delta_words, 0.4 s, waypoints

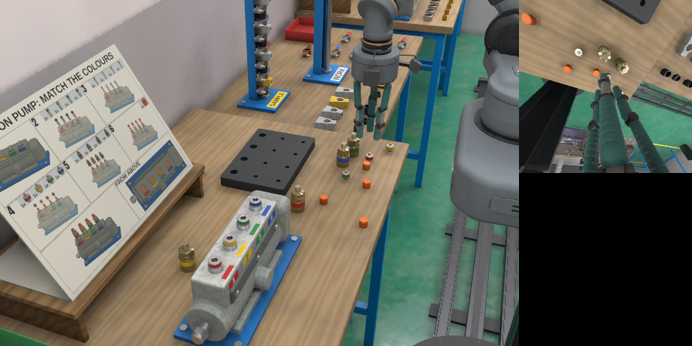R 235 660 1149, 0 100 -1, -69 0 72, 30. Base. Camera 1512, -2 56 83, 100 3 0

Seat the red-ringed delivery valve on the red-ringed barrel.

R right 9 down 3 away 11 tipaway 0
